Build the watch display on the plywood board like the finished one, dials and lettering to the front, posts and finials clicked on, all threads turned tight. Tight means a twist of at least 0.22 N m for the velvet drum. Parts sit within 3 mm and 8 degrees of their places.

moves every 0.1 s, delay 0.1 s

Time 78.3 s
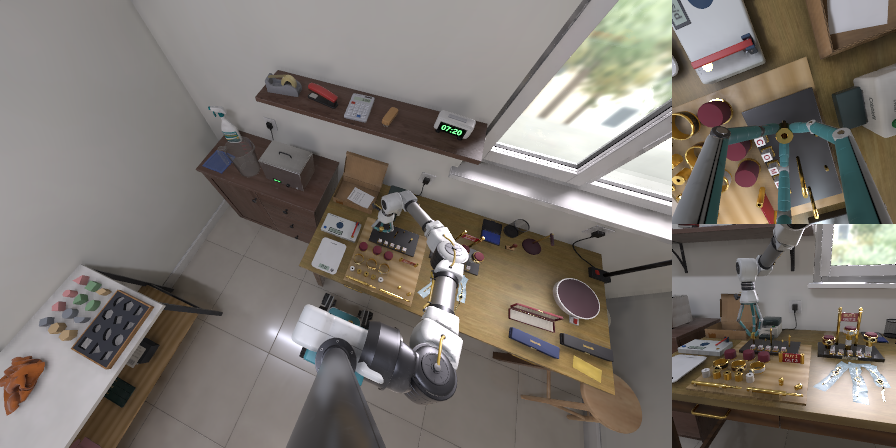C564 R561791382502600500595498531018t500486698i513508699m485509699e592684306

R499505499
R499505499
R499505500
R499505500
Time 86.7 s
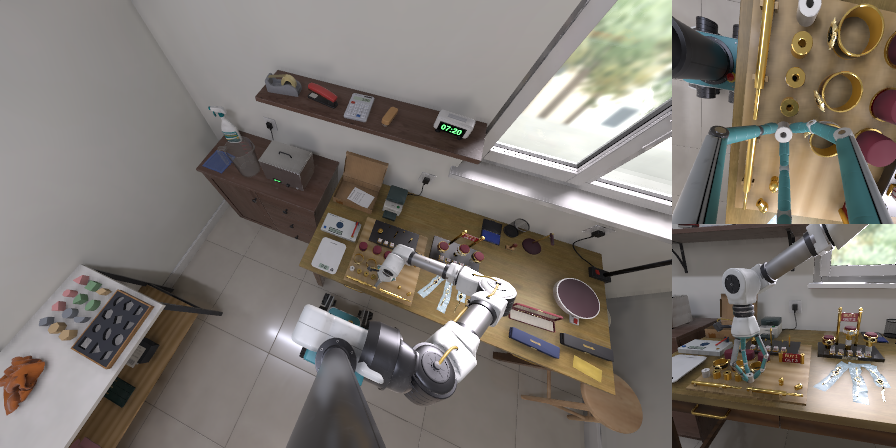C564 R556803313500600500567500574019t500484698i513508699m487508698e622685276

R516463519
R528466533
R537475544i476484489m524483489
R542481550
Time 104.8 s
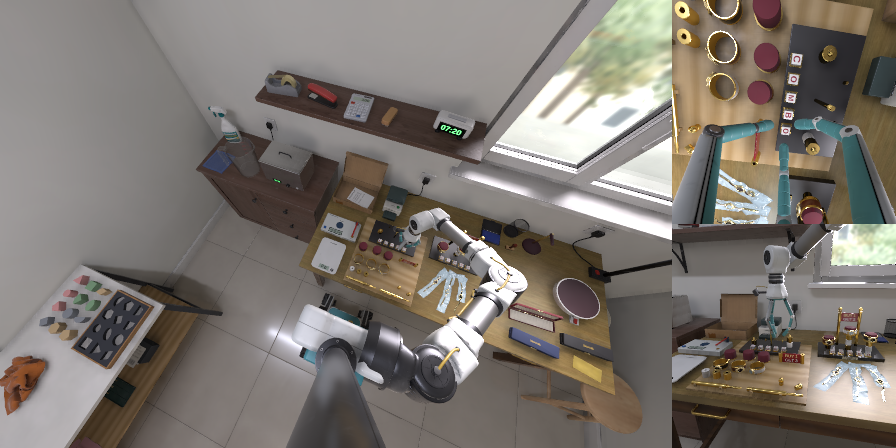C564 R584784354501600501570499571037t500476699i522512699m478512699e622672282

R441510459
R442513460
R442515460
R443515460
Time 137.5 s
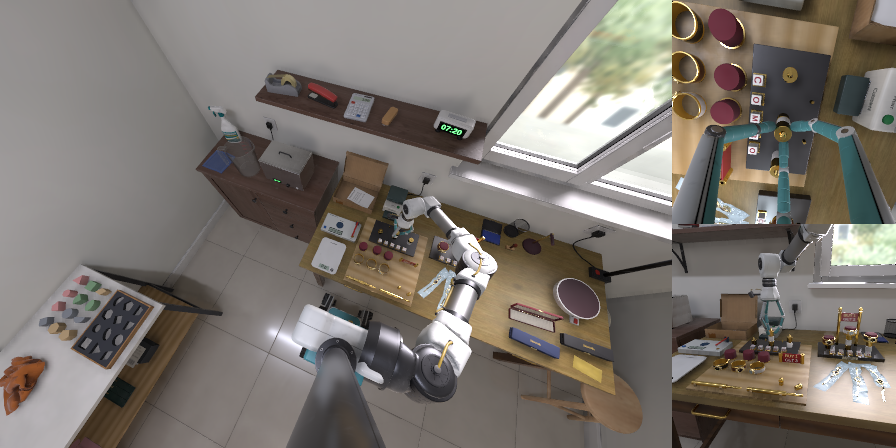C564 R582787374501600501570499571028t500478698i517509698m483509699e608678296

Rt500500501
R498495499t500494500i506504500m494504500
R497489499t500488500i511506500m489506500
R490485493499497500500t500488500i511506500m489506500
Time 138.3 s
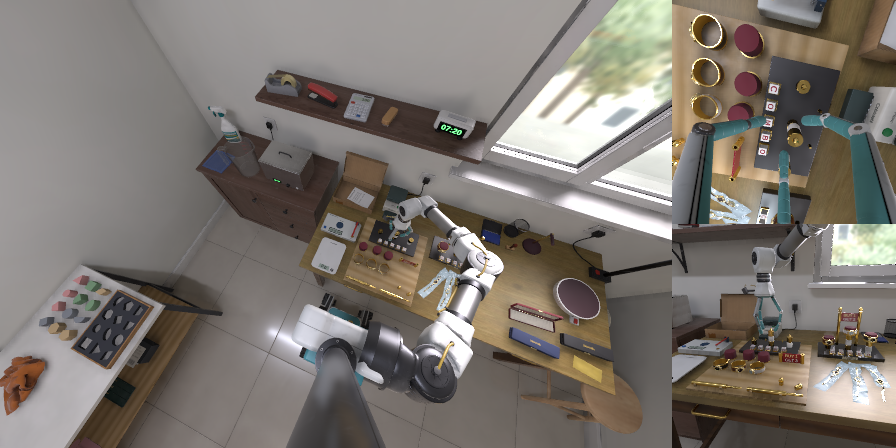C564 R574782369501600500564499577063t500462700i532518699m467519699e610675295

R448523463499485501500
R457532469499489501500
R468535477
R481528486500496500500
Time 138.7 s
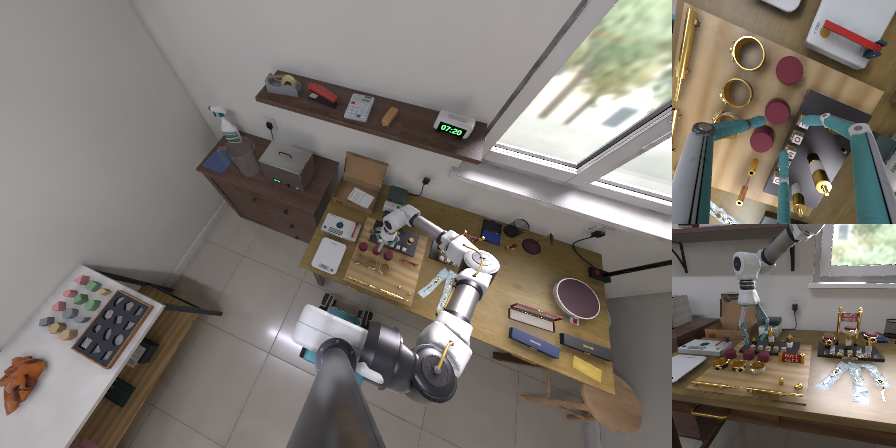C564 R558790357500600500549500587063t500462700i533519699m467519699e609677296

R490517492
R496506498
hold
hold
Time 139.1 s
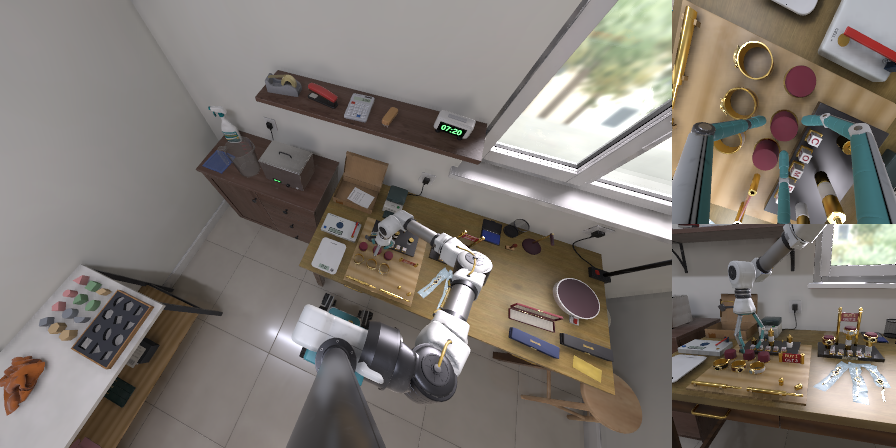C564 R555796355500600500547500588063t500462700i533519699m467519699e607681296

hold
R499505499
R499512499
R499516499
R499515499
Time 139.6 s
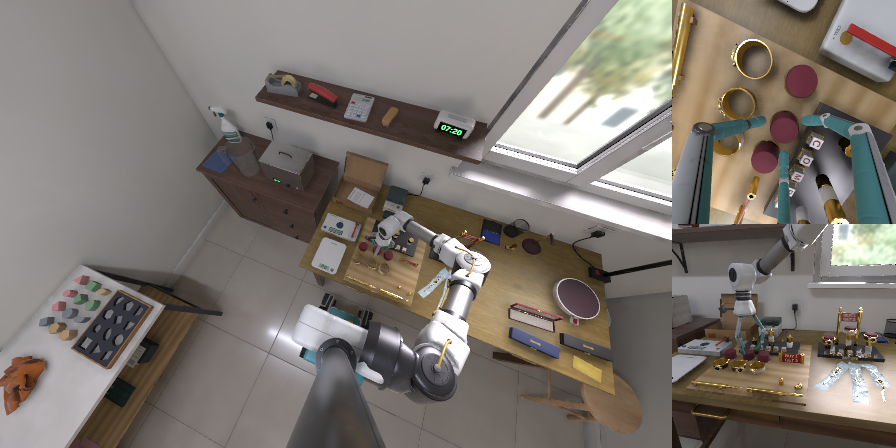C564 R555799355500600500547500588063t500462700i533519699m467519699e606682296

R500510499
R499505499
hold
hold
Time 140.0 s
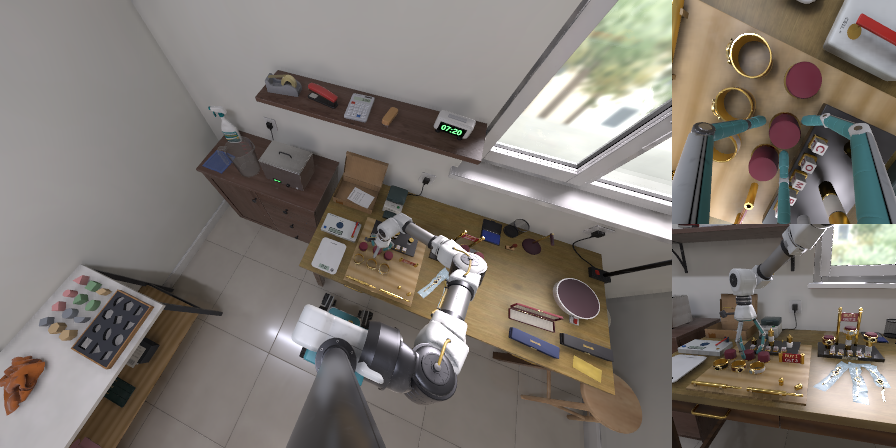C564 R555802355500600500547500588063t500462700i533519699m467519699e605684296

hold
Rt500505500i496498500m504498500
hold
Rt500505500i496498500
Rt500505500i496498500m504498500
Rt500505500i496498500
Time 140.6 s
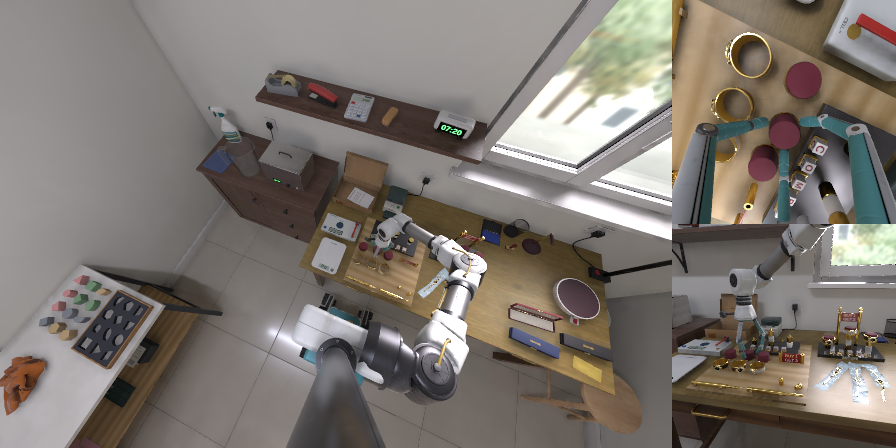C564 R555802355500600500547500588054t500467700i529517699m471517699e605685296

Rt500505500i496498500m504498500
Rt500505500i496498500m504498500
Rt500501500i500499500m499500500
Rt500505498i493495498m506496498
Rt500511497i485491496m514491496
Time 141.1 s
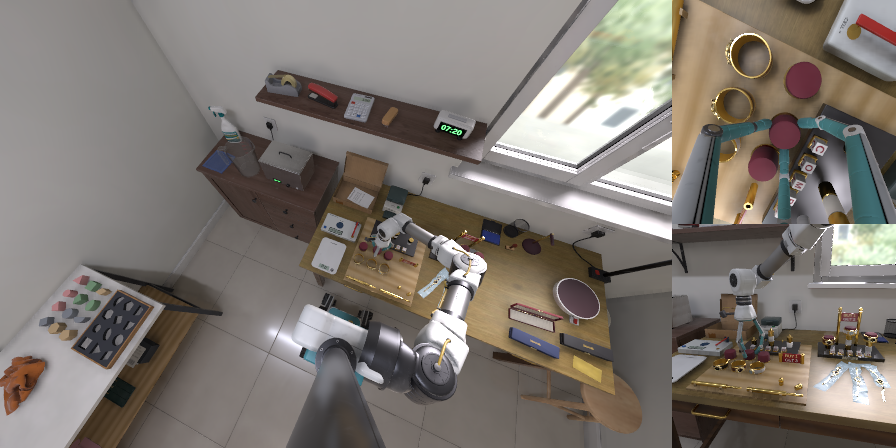C564 R555802355500600500547500588046t500472700i526515700m474516699e605685296

Rt500516495i480488493m520488494
Rt500515496i480489494
Rm519490495
hold
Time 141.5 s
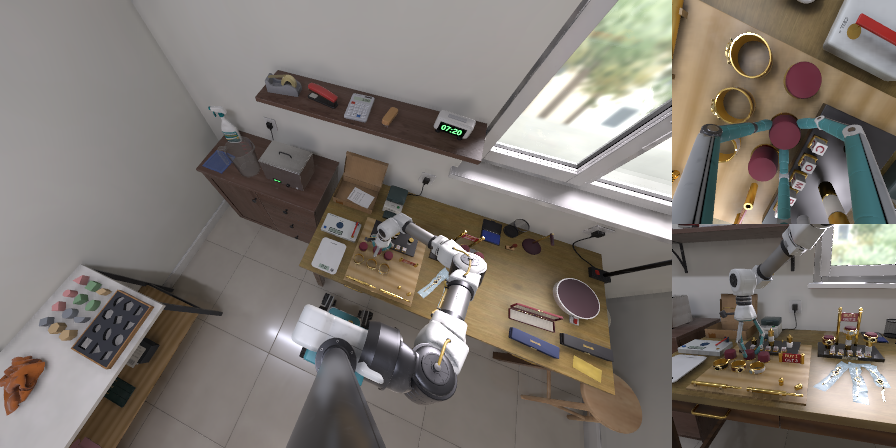C564 R555802355500600500547500588043t500474699i524514699m475515699e605685296

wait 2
R499492500
R499482500
R500467505500498500500
R501457511500495500500
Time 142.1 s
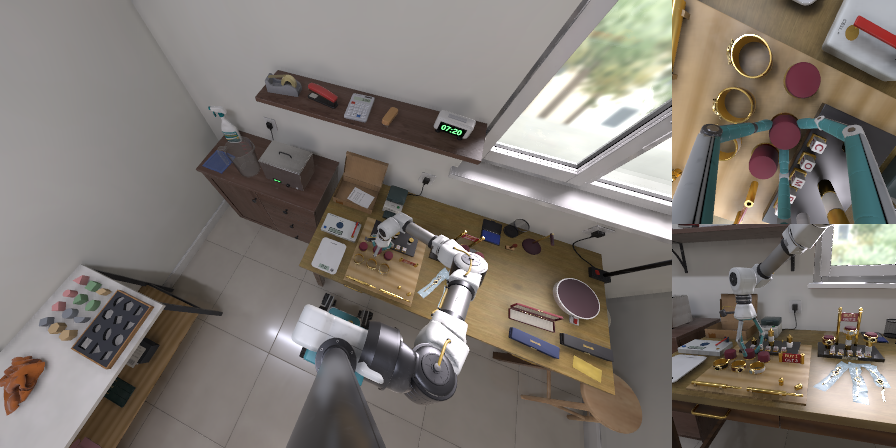C564 R555800355500600500547500588043t500474699i524514699m475515699e606683296

R506459528500485500500
R509469544500475500500
R512479557500468500500
R512485560500467500500
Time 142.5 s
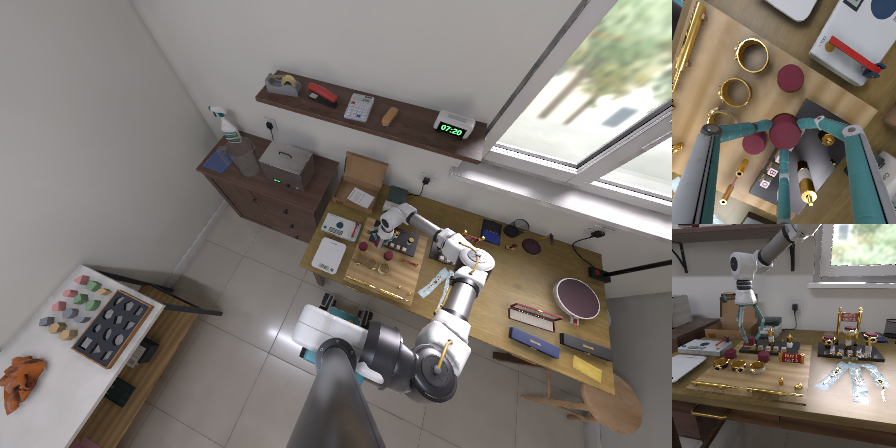C564 R557788363500600500534500594043t500474699i524514699m475515699e606677299

R510494549500473500500
R506503534500481500500
R503506517501489499500
hold
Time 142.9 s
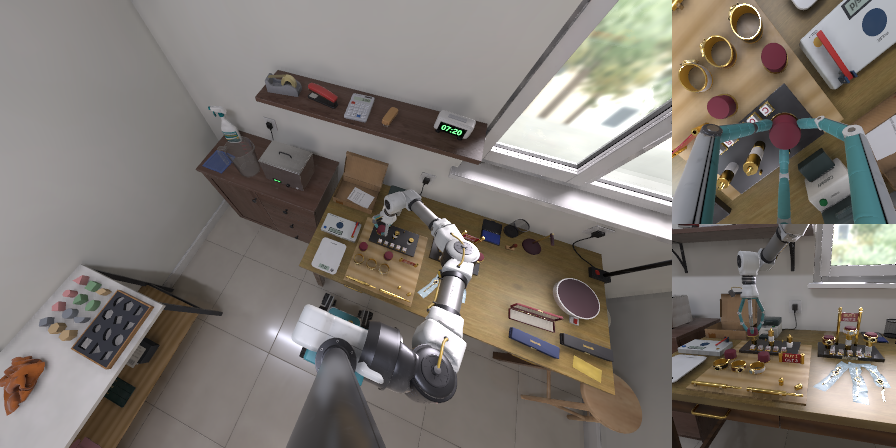C564 R561785380499600499502501600043t500474699i524514699m475515699e596678306

hold
hold
hold
Rt500513497m520490494
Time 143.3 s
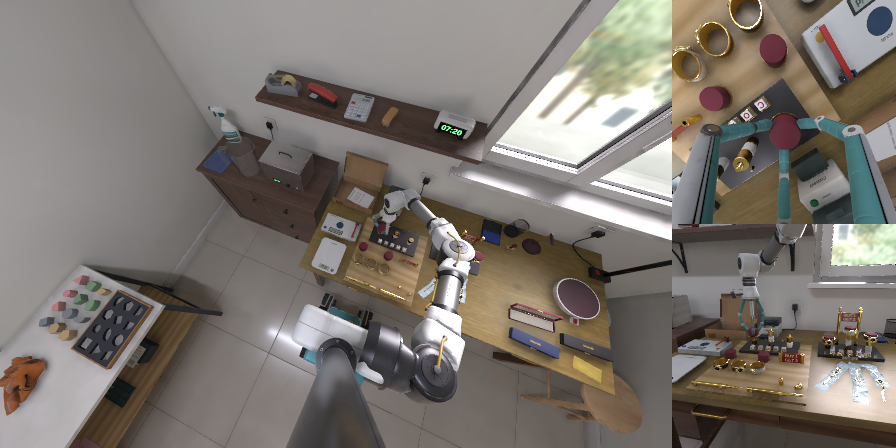C564 R561786382500600500498500600043t500474699i524514699m475515699e594679307

R499500500
R499502500
R498504499
R498505499
R499505499
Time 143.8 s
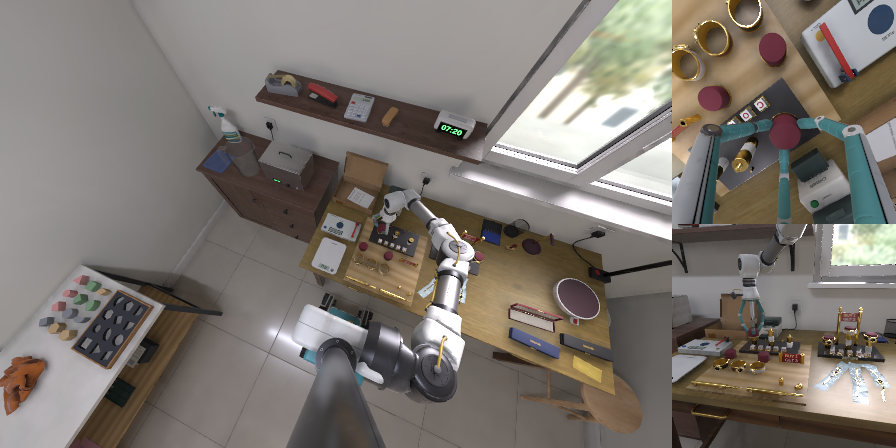C564 R561787382500600500498500600043t500474699i525514699m475515699e594679307

R499505500
R499505500i480490494
R498505499
R498504499
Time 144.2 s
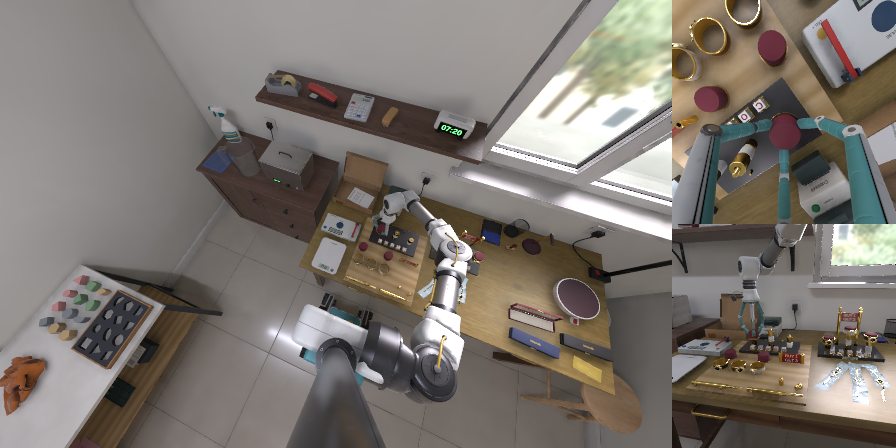C564 R561790382500600500498500600043t500474699i525514699m475515699e593680307

hold
hold
hold
R499500500500510500500
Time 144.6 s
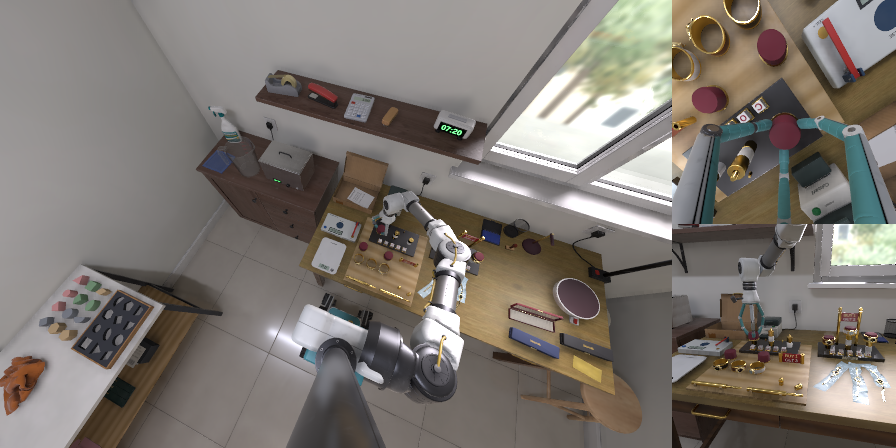C564 R561791382500600500498500600043t500474699i524514699m475515699e593681307

R499500499500529500500
R498500499500546500500
R498500499500555500500
R498500500500558500500
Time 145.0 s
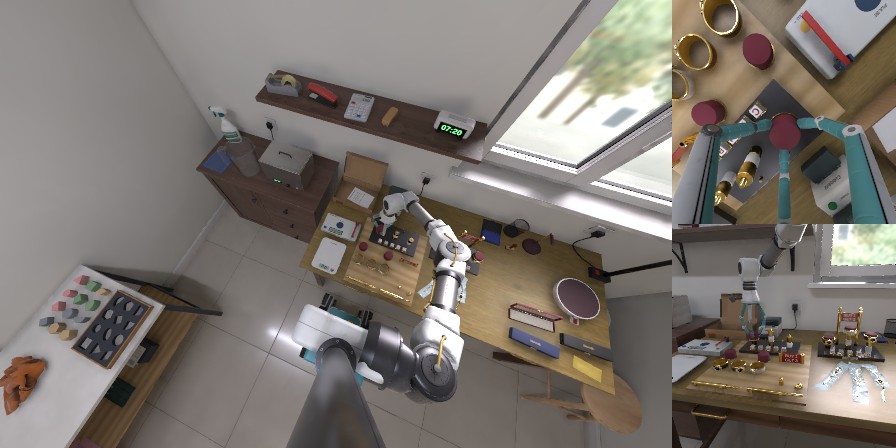C564 R561791382500600500524500597043t500474699i525514699m475515699e593681307

R498500500500559500500i479491494
R498500500500560500500
R498500500500560500500
R498500500500560500500
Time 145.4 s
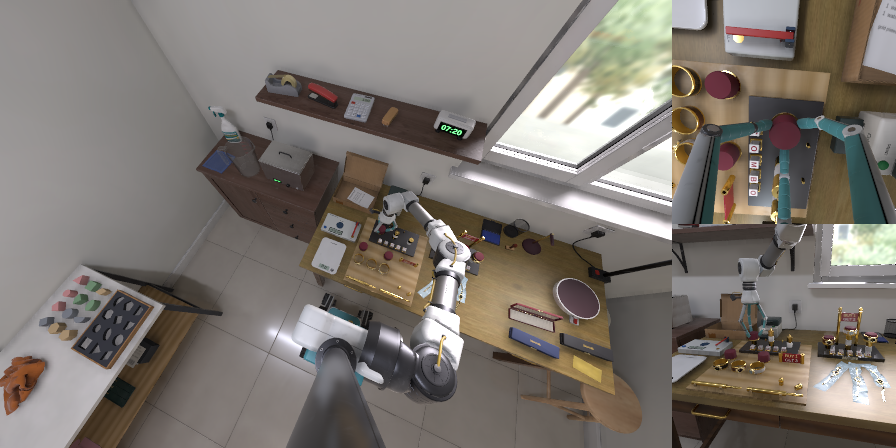C564 R561791382500600500580500560043t500474699i525514699m475515699e593682307

R499500500500560500500
R499500500500560500500
R499500500500560500500
R499500500500559500500
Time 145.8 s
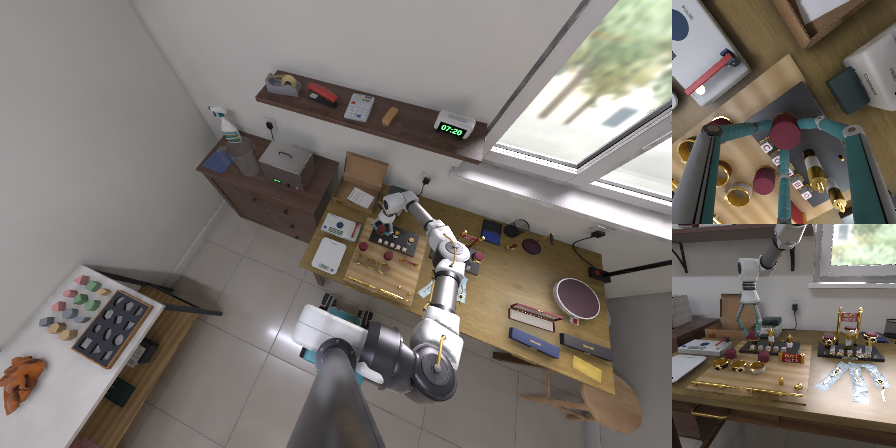C564 R561791383500600500600500495043t500474699i525515699m475515699e592682307

R499501500500559500500
R499500499500560500500
R499500499500560500500
R499500499500560500500
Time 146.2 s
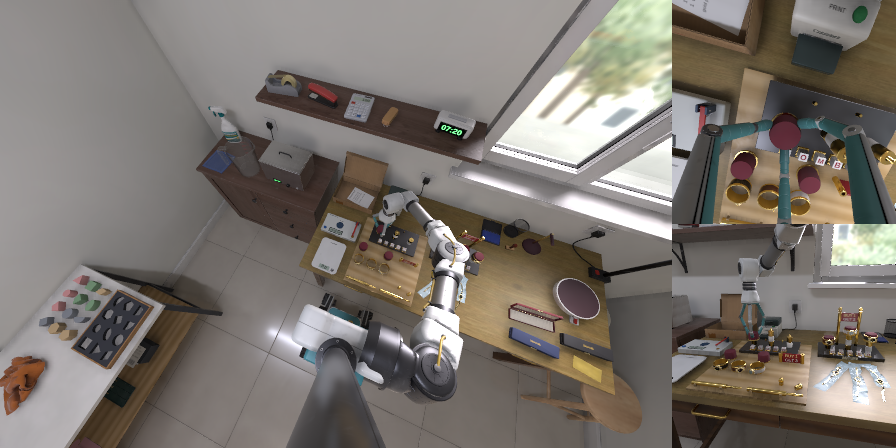C564 R561791383500600500573500432043t500474699i525515699m475515699e592683307

R499500499500559500500
R499500499500560500500
R499500499500560500500
R499500499500560500500i478492493
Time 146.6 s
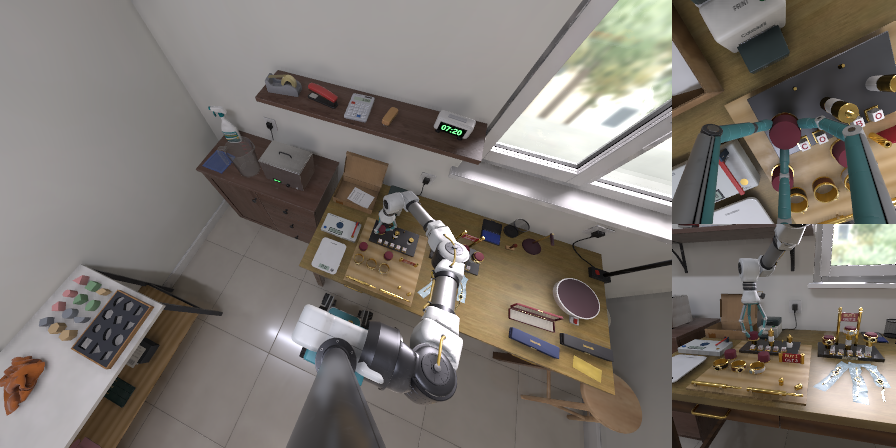C564 R561791383500600500513500401043t500474699i525514699m475515699e592683306

R499501499500559500500
R499500499500559500500
R499500499500560500500
R498500499500560500500
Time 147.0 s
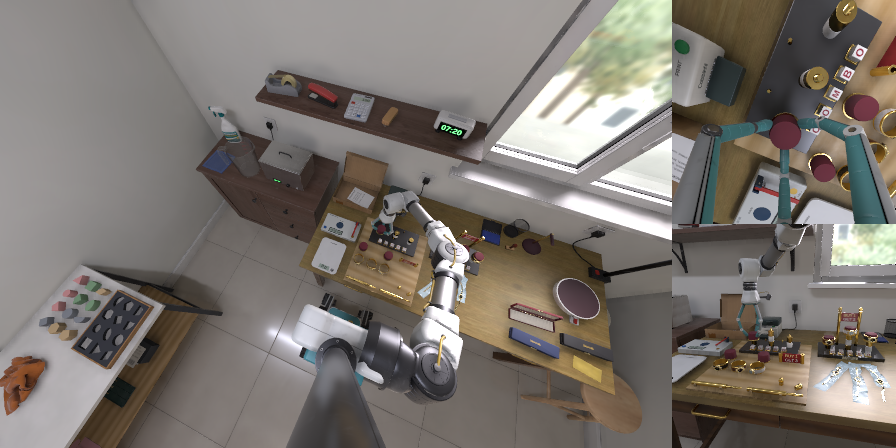C564 R562791383500600500446500416043t500474699i525515699m475515699e592684306

R498500499500560500500
R498500499500559500500
R498500499500559500500
R498500499500559500500
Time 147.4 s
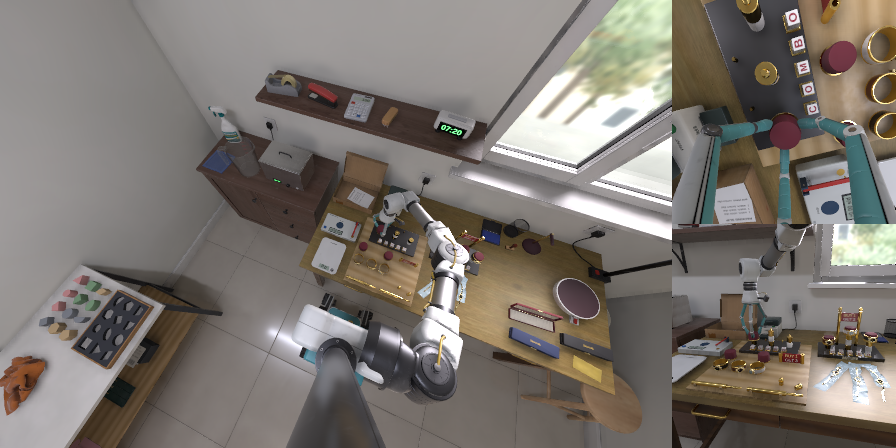C564 R562791383500600500405500470043t500474699i525515699m475515699e592684306

R498500499500560500500
R498500499500560500500
R498500499500560500500
R498500499500552500500
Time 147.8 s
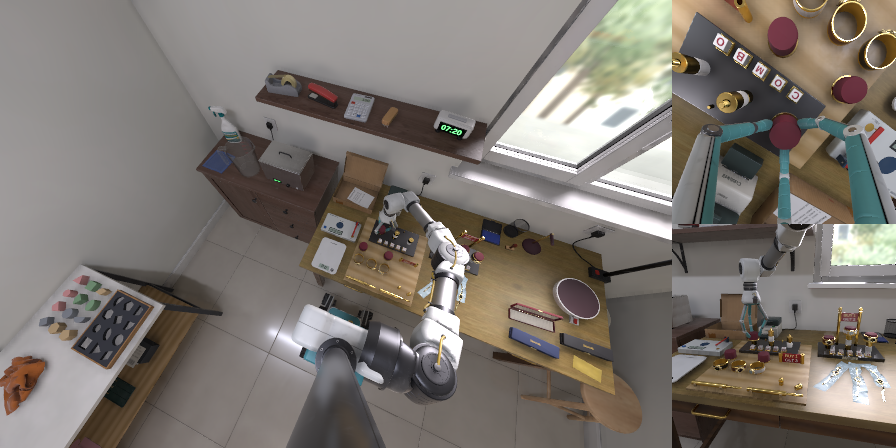C564 R562791383500600500408500538043t500474699i525515699m475515699e592685306

R498500499500535500500
R498500500
hold
hold
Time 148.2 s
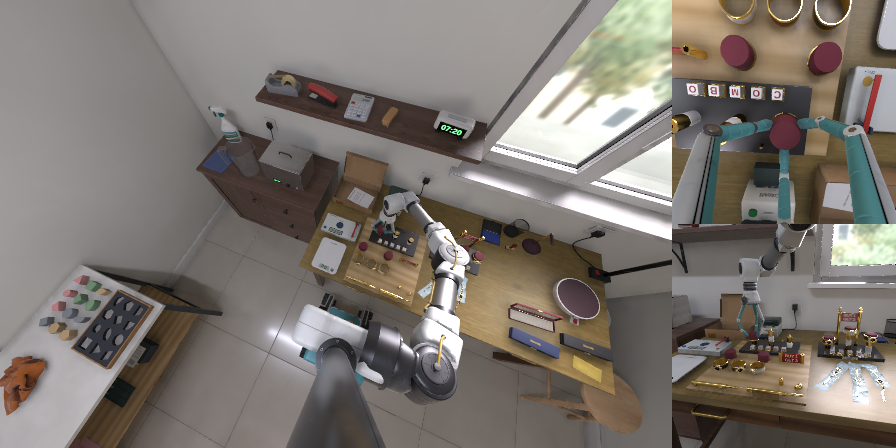C564 R562791382500600500435500576043t500474699i524515699m475515699e593685305

hold
R499499500
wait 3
Rt500512497i480492494m519490494
Rt500506499i490496498m509495498
R498500500t500499500i500500501m500500501
R498500500500498500500i501501500m499501500
R499500500500493500500t500499500i501501500m499501500
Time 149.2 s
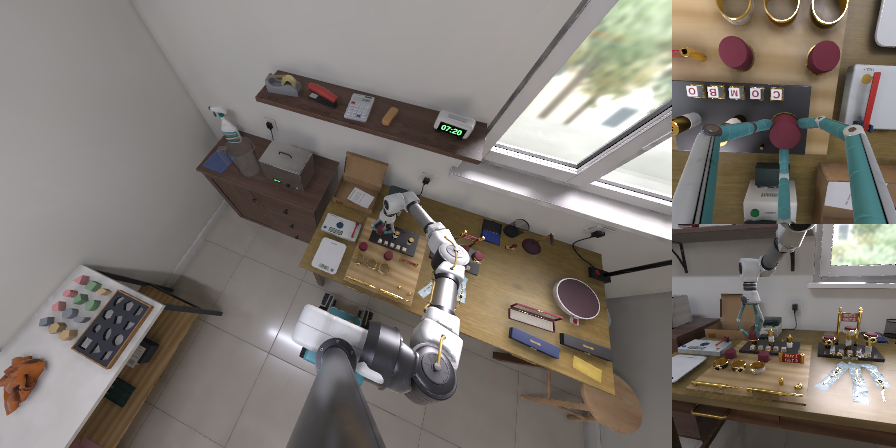C564 R562791382500600500436500577046t500472699i526515699m474515699e593685305

R499500500500475500500t500499500i501501500m498501500
R499500500500456500500t500497500i503502500m497502500
R499499500500442500500m498501500
R499499500500436500500t500498500m500501500
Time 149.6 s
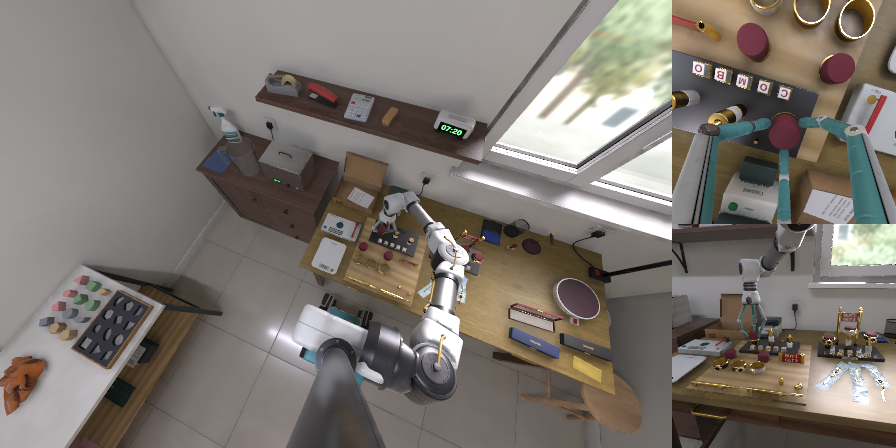C564 R562791382500600500415500552051t500470699i528517699m471517699e592685305

R498499500500434500500t500498500i500499500m501500500
R498499500501434500500t500498500i500499500m500500501
R498498500501434500500t500498500m499500500
R499498500501434500500
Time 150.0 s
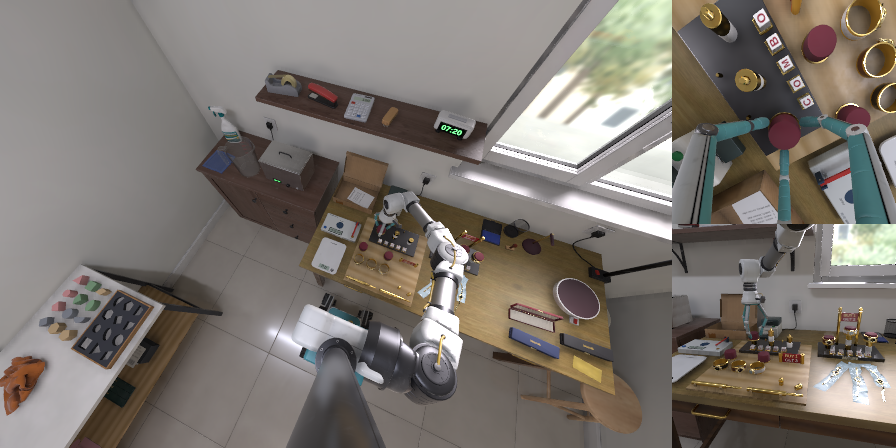C564 R561792383500600500402500478054t500467699i529517699m471517700e592685306

R498498500500434500500
R498499500500434499500
R498499499500434499500
R498499499500434500500
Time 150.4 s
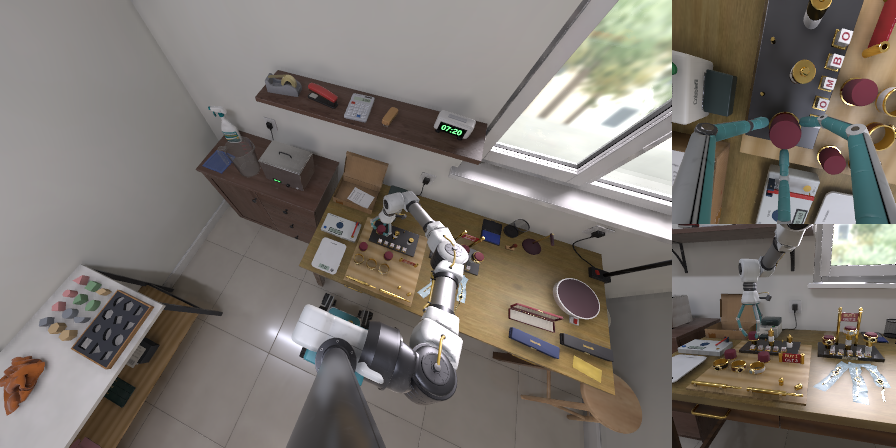C564 R561791383500600500445500416055t500467699i529517699m471517699e592684306

R498499499500434500500
R498499499500434500500
R498499499500433500500
R498499498500433500500
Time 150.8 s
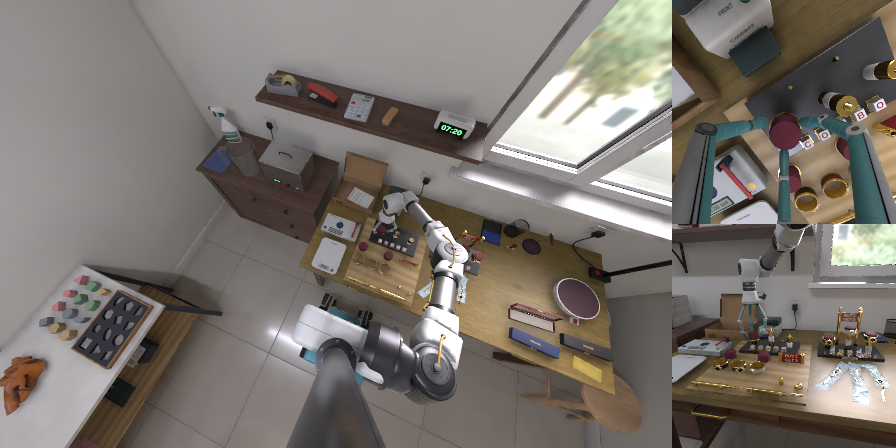C564 R561791383500600500520500402055t500467699i529517699m471517699e591684306

R498498498500434500500
R499498498500434500500
R499499499500434500500
R499499498500434500500
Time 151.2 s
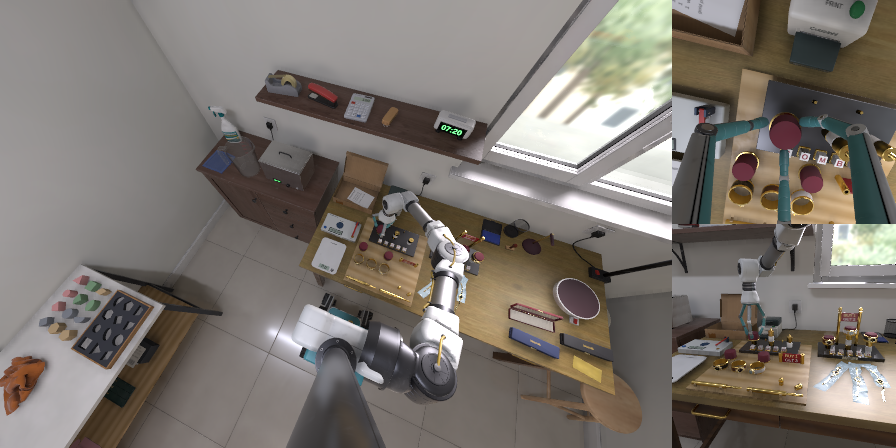C564 R561791382500600500583500444055t500467699i529517699m471517699e592683306

R499499498500434500500
R499499498500434500500
R499499499500434500500
R499499499500434500500
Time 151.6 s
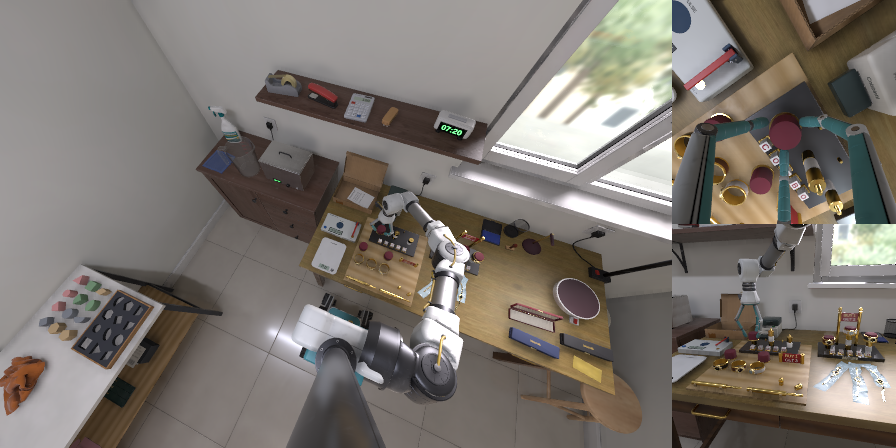C564 R561791382500600500598500518055t500467699i529517699m471517699e592683306

R500498499500434500500
R500498499500433500500
R500498499500433500500
R499499500500437500500
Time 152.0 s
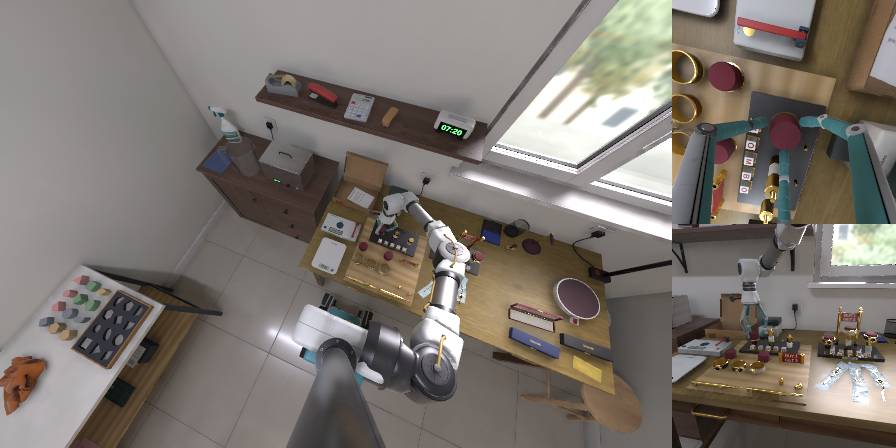C564 R561791382500600500565500576055t500467699i529517699m471517699e593683306

R499499500500456500500
R499499500500476500500
hold
hold
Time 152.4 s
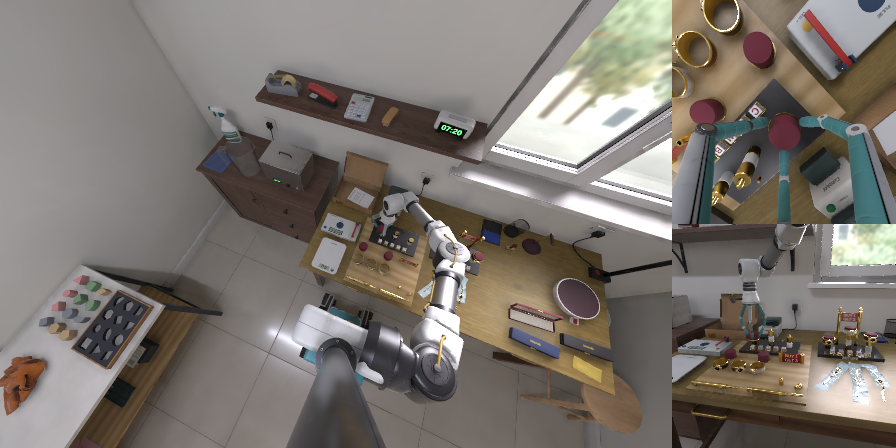C564 R561791382500600500513500599055t500467699i529517699m471517699e593683306

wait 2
Rt500504500i496498500m504498500
R499499499500501500500
R499499499500502500500t500504500i496498500m504498500
R499499499500506500500t500504500i496498500m504497500
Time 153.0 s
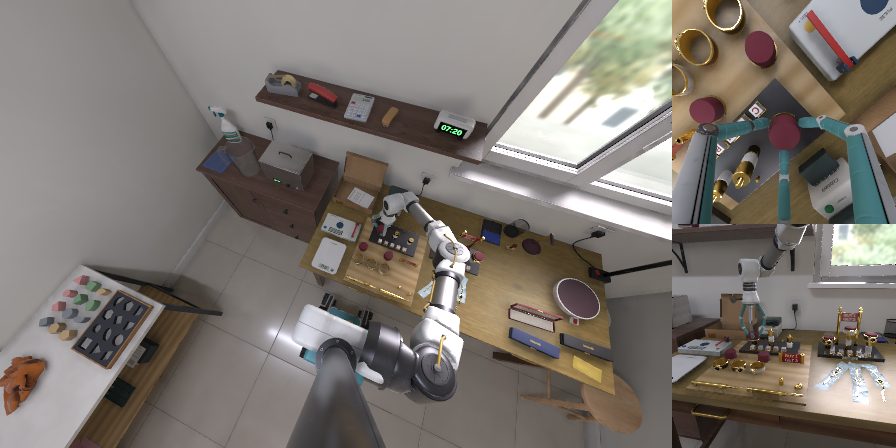C564 R561791382500600500512500599049t500470699i526515699m473516699e593683306

R498498499500524500500t500504500i501500500m499500500
R498498499500545500500t500499500i499500500m500499500
R498499499500560500500t500505499i491496498m507495498
R498499500500566500500t500510497i483491495m516491496
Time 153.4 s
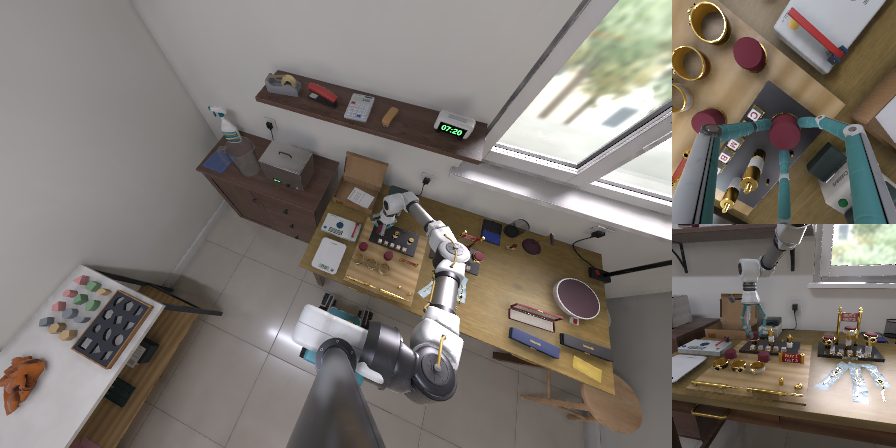C564 R561791382500600500535500594047t500472699i527515700m473516700e593683306

R498499500500568500500t500515496i479489494m520487494
R498499499500568500500
R498498499500568500500
R498498499500568500500
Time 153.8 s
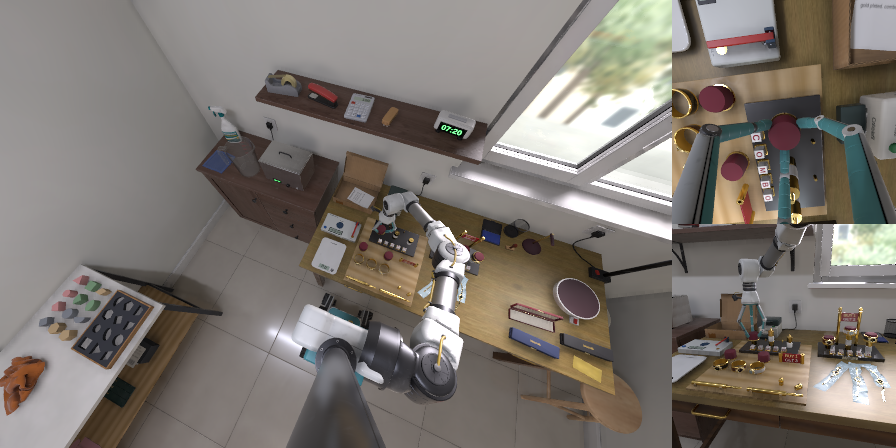C564 R561791382500600500591500542043t500473699i525513699m475515699e592683306

R498498500500569500500i480490494
R498498500500569500500
R498498500500569500500
R498498500500568500500
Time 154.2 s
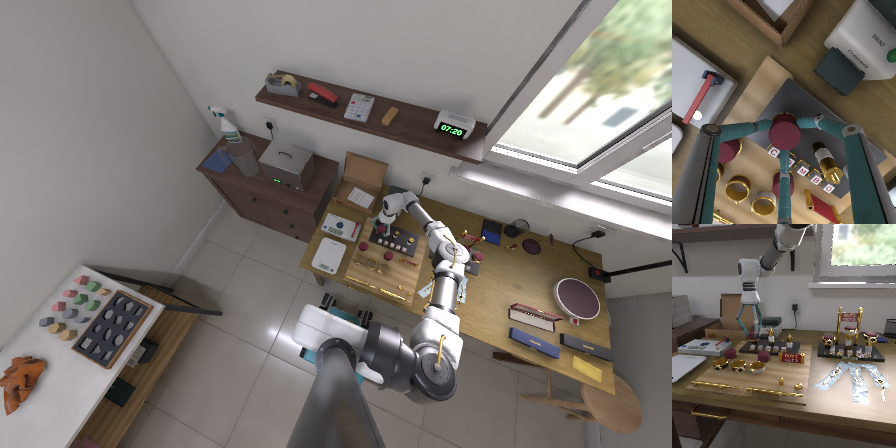C564 R561791382500600500593500464043t500473699i525513699m476516699e592684306

R498498500500568500500e497499503
R499498500500568500500
R499498500500569500500
R499498500500569500500
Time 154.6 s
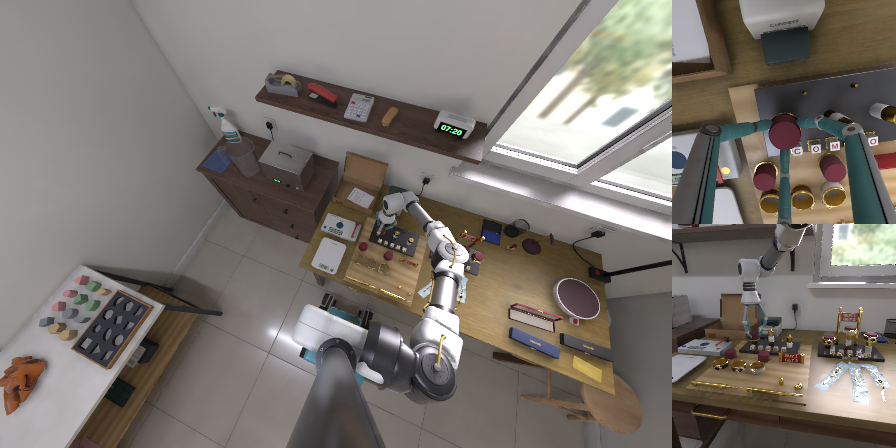C564 R561792383500600500540500408043t500474699i525513699m476516699e592684306

R499498499500569500500
R499498499500568500500
R499498499500568500500i479491494m517486494
R499498499500568500500
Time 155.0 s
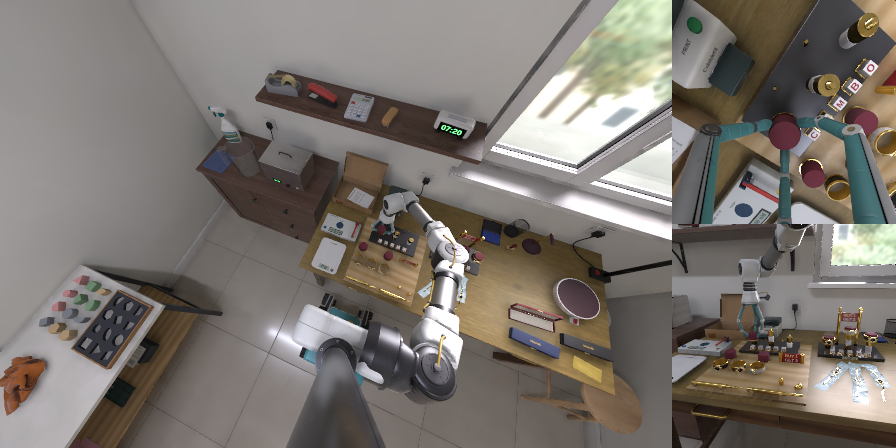C564 R561792383500600500461500408043t500473699i525513699m476515699e592684306

R499498499500569500500
R499498499500569500500
R499498499500569500500
R499498499500568500500
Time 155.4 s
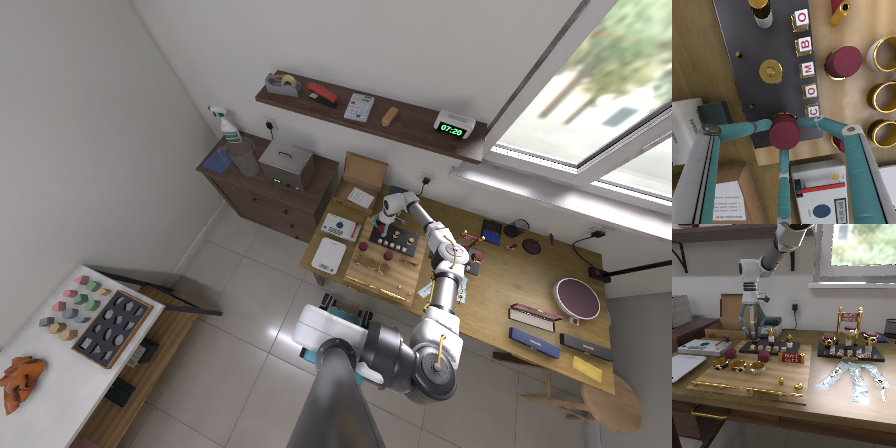C564 R561792382500600500407500464043t500473699i525513699m475515699e592685305

R499498499500568500500
R499498499500568500500
R499498499500569500500
R499498499500565499500
